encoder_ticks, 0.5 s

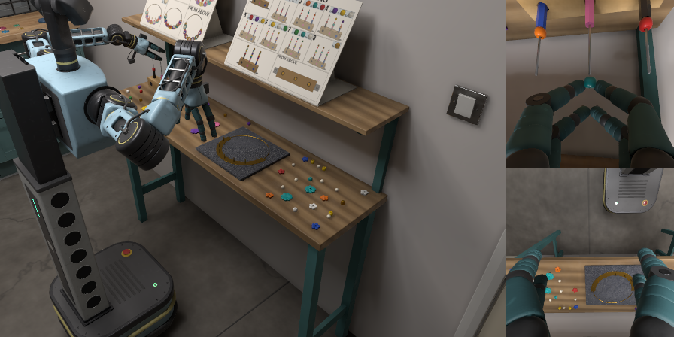R joints 66 110 -29 136 124 -109 -54, 251 -350 1072, 0 0 -100, 0 100 0, 112, tips 19 -66 131, 19 66 131, -19 66 131, -19 -66 131. L joints 68 86 -70 106 -110 34 111, 596 407 987, 83 -12 -55, 14 99 0, 9, tips 18 13 131, 19 -13 131, -19 -7 130, -19 8 130. Torso joints 636. Base. Camera -361 -1273 1706, 55 60 -58, 74 -67 1
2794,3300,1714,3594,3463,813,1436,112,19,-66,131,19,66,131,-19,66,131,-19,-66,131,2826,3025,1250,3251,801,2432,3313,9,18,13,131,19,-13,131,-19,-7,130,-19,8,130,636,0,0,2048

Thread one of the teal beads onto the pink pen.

2795,3300,1713,3594,3463,814,1436,112,19,-66,131,19,66,131,-19,66,131,-19,-66,131,2818,3021,1246,3244,794,2416,3317,0,18,10,130,20,-7,129,-19,-7,129,-19,7,129,636,0,0,2048
